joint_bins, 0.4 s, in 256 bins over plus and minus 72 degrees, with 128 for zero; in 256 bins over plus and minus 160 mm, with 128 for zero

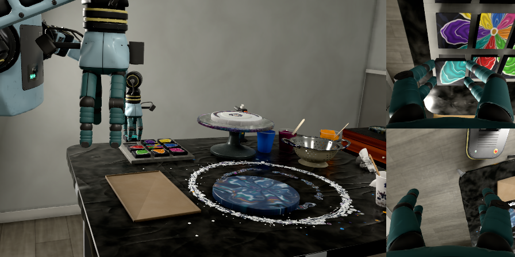R joints -57 80 84 121 99 -115 -67, 320 -428 308, 0 0 -100, 0 100 0, 112, tips 19 -66 131, 19 66 131, -19 66 131, -19 -66 131. L joints 73 95 -98 100 -93 65 -70, 350 514 51, 0 0 -100, 25 -97 0, 51, tips 19 33 130, 19 -34 131, -19 -34 131, -19 34 131. Torso joints 679. Base. Camera 365 -987 440, 15 96 -23, 99 -14 6

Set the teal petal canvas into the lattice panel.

128 128 128 128 128 128 128 255 128 128 128 128 128 128 128 128 128 128 128 128 128 128 128 128 127 127 128 83 128 128 128 128 128 128 128 128 128 128 128 128 128 128 128 128
